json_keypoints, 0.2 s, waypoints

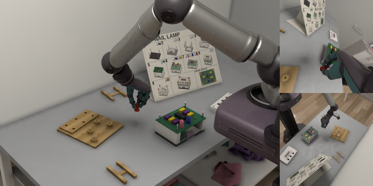R 525 107 148, 1 0 -100, -21 -98 0, 7, tips 15 37 125, 25 58 126, 6 60 125, -10 43 56, -22 42 51. Base. Camera -356 961 891, 62 -61 -49, -69 -73 3
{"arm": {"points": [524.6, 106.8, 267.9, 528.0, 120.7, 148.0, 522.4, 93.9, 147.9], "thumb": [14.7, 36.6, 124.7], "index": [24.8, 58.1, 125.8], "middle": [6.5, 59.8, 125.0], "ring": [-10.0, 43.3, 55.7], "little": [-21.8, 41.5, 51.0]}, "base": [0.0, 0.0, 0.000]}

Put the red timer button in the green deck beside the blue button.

{"arm": {"points": [483.3, 49.4, 275.3, 487.5, 58.0, 155.3, 478.4, 40.1, 155.3], "thumb": [15.7, 48.9, 121.0], "index": [23.2, 51.7, 123.7], "middle": [6.2, 54.0, 122.4], "ring": [-10.1, 43.6, 55.4], "little": [-21.1, 40.8, 51.9]}, "base": [0.0, -0.1, 0.000]}
